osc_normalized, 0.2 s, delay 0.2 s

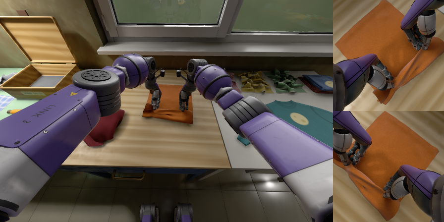R 545 -86 816, -73 11 -67, 68 14 -72, 1, tips 15 35 126, 22 52 126, 4 50 127, -13 47 122. L 554 60 816, -74 7 -67, -62 30 72, 4, tips 16 -32 126, 22 -51 126, 4 -52 125, -13 -46 121. Base. Head 0 53. Camera 165 0 1293, 61 0 -79, 0 -100 0

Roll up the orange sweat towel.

[0.015, -0.005, 0.030, 0.013, -0.135, -0.023, 0.26, -0.006, -0.169, 0.012, -0.001, 0.134, 0.006, 0.000, 0.137, 0.006, -0.008, 0.135, -0.005, 0.011, 0.002, 0.028, -0.032, -0.147, 0.021, 0.25, -0.001, 0.149, 0.012, -0.001, -0.149, 0.007, 0.000, -0.127, 0.007, -0.008, -0.154, 0.007, 0.000, 0.000, 0.000, 0.000, 0.000]
